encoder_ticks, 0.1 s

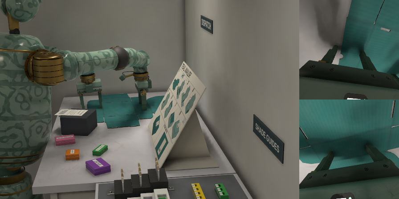R joints 99 1 -111 40 -101 90 -135, 641 -79 15, 2 -1 -100, 56 83 0, 100. L joints 91 27 -93 105 108 -99 -15, 469 79 15, 6 -3 -100, 82 -56 7, 69. Torso joints 271. Base. Camera -696 -1597 610, 65 71 -27, 73 -68 -3
3180,2062,780,2500,894,3070,509,100,3083,2360,992,3242,3271,916,1872,69,271,0,0,2048

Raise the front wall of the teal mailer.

3166,2062,781,2493,894,3057,510,100,3075,2355,993,3232,3257,925,1867,70,269,0,0,2048
